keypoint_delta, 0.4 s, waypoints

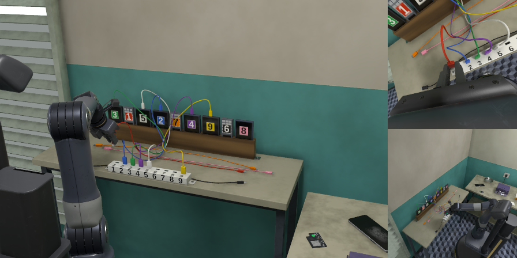R -314 665 1524, 22 82 53, 85 11 -52, 15. Base. Camera 1639, -1 38 92, 100 2 0

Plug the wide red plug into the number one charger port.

R498567484522481515501473535 B500500500
